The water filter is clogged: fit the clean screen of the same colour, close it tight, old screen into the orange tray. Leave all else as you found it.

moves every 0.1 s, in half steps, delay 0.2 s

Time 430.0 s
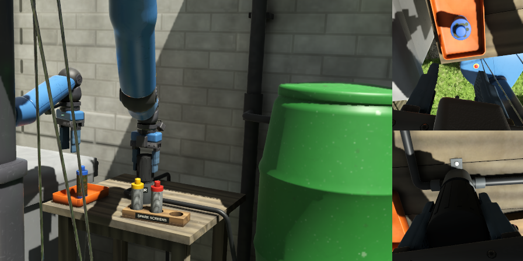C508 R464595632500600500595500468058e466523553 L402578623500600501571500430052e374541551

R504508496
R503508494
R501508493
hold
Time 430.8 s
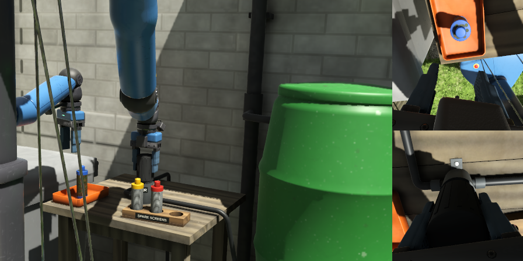C508 R464595632500600500595500468058e466523552 L403578623500600501571500430052e374541551

R496510496
R494508497
hold
R494508500
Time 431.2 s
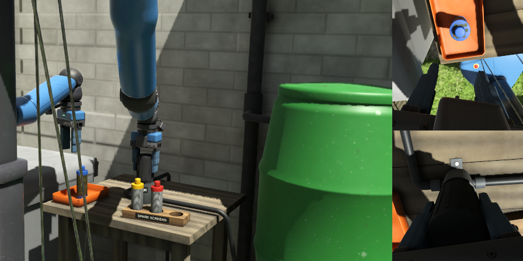C508 R464595632500600500595500468058e466523553 L403578623500600501571500430052e374541551

R494508503
hold
R497506503
R497506506
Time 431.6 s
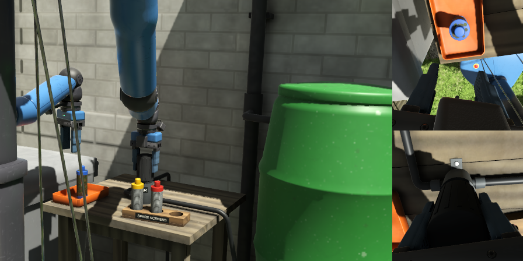C508 R464595632500600500595500468058e466523553 L403578622500600501571501430052e374541551

R499506507
hold
R501506507
R503506508
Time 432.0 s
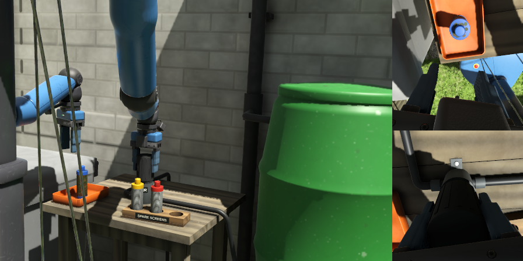C508 R464595632500600500595500468058e466522553 L403577622500600501571501430052e374541551

R506506508
R506506506
R504504504 L501502504
R503504500
R501506499
